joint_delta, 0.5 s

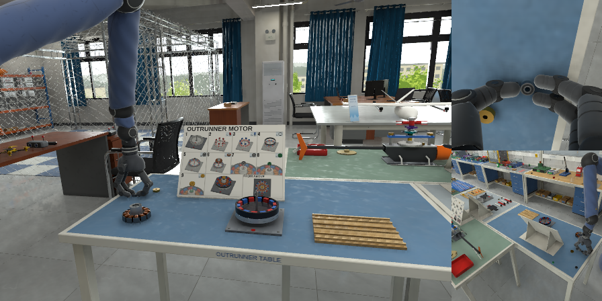R joints -20 121 -28 115 -33 8 63, 453 -716 -6, 0 0 -100, 59 81 0, 19, tips 0 -22 159, 15 20 160, -15 20 160. Torso joints 656. Base. Camera -763 -633 441, 90 -36 -23, -38 -92 -4

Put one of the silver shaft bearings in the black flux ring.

R500500501500500500500493t500503499i500497499m500495499 B500500500
